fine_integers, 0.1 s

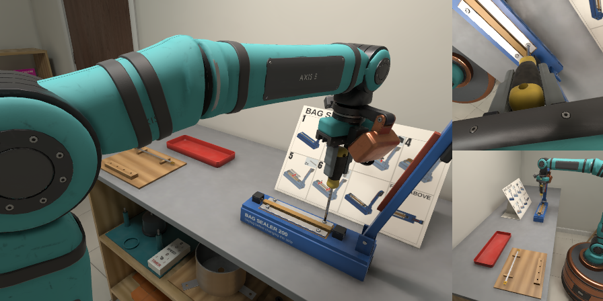R 568 -321 219, 1 1 -100, 67 -75 0, 31. Base. Camera -42 -281 518, 85 32 -42, 36 -93 2
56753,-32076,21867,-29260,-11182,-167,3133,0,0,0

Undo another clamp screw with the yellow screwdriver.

56809,-32113,21626,-24996,-18808,-112,40,-3,3,0
